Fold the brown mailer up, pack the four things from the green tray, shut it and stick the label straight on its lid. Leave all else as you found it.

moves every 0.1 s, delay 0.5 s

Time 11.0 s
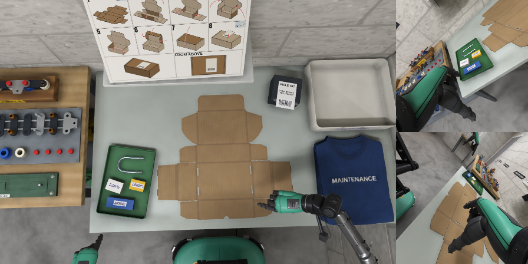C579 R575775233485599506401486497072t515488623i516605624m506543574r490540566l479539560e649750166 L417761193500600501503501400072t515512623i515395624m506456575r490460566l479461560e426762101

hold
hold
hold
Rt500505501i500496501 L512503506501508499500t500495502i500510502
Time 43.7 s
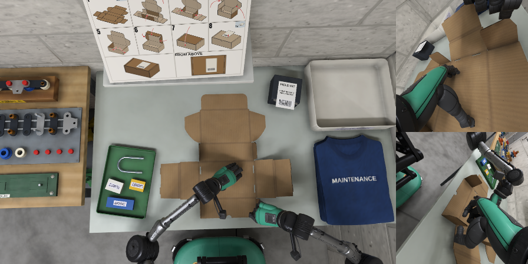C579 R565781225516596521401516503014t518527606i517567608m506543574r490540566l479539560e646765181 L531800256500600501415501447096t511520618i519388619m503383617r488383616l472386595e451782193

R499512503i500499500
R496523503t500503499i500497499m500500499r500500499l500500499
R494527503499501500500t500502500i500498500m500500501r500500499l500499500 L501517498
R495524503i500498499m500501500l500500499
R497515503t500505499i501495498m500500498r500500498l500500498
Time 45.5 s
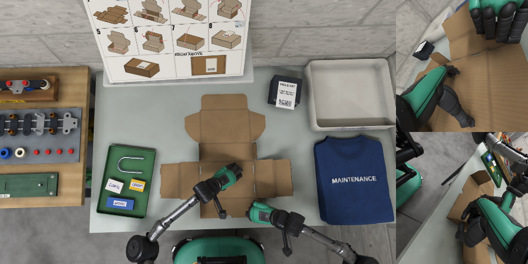C579 R563793226516597520401516504002t518534606i519558608m506543574r490540566l479539560e646769178 L531800256500600501415501447096t511520618i519388619m503383617r488383616l472386595e451782192

Rt500500501i500500501m500500501r500501500l500500501
Rt500503499i500497499m500499500r500501500l500501500
Rt501506497i500494497m500500497r500501498l500501498
Rt501509495i501492495m500500497
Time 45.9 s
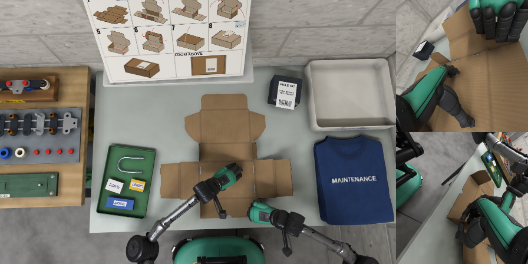C579 R563793226517597520401516504000t518533606i519553608m506543574r490540566l479539560e646769178 L531800256500600501415501447096t511520618i519388619m503383617r488383616l472386595e451782192

Rm500500497r500500497
Rt501510495i501491495m500500497r500500497l501501498
R501501502l501501498
R501497506m500500497r500500497l500500498
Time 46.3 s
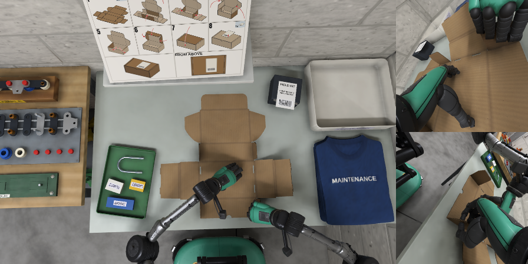C579 R563793226516597520401516504000t518535606i520552607m506543573r490541565l479539559e646769178 L531800256500600501415501447096t511520618i519387619m503383617r488383616l472386595e451782192

R501493510m500500497l500500498
R500491514m500500497r500501497l500500498
R500491517
R501493519t501511494m500500497l500501498
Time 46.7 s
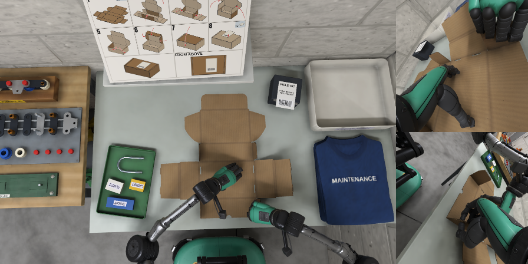C579 R563793226516597520401516504000t518536606i520551607m506544570r490541562l479540556e646769178 L531800256500600501415501447096t511520618i519388619m503383617r488383616l472386595e451782193

R501495520m500500497r499501498
R501497521
R501500522
R501503522
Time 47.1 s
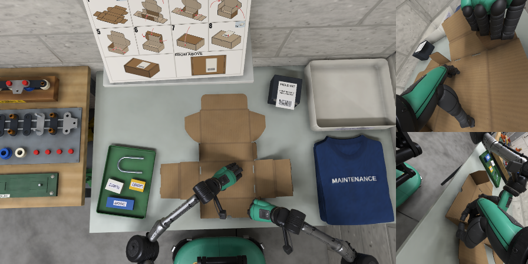C579 R563790229516597519401516503000t518535606i520551607m506545567r490541558l479541553e644769181 L531800256500600501415501447096t511520618i519387619m503383617r488383616l472386595e451782192

R501506522
R501509522
R501512522
R502515521
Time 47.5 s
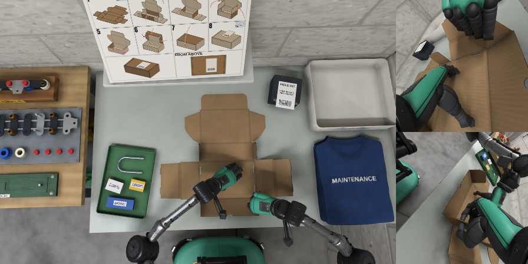C579 R562787235516597519401516503000t519536606i520550607m506545564r490542556l478542551e641769185 L531800256500600501415501447096t511520618i519387619m503383617r488383616l472386595e451782193

R502517519
R501519517
R501519515
R501514509500500500500
